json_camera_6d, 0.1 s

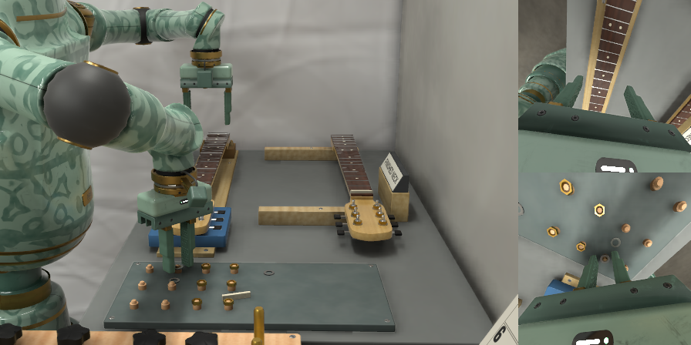R -129 141 1091, 1 96 29, -74 20 -65, 26. L -114 -120 1531, 1 96 29, 100 0 -3, 75. Base. Camera 469, -1 -96 -29
{"right": {"position": [-0.129, 0.141, 1.091], "rotation": [0.677, 0.207, -0.706, -0.736, 0.200, -0.647], "gripper": 0.026}, "left": {"position": [-0.114, -0.120, 1.531], "rotation": [0.033, -0.294, 0.955, 0.999, 0.002, -0.034], "gripper": 0.075}, "base": [0.000, 0.000, 0.000]}

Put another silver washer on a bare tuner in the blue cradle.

{"right": {"position": [-0.128, 0.141, 1.090], "rotation": [0.678, 0.208, -0.705, -0.735, 0.200, -0.648], "gripper": 0.000}, "left": {"position": [-0.114, -0.119, 1.531], "rotation": [0.033, -0.294, 0.955, 0.999, 0.002, -0.033], "gripper": 0.075}, "base": [0.000, 0.000, 0.000]}
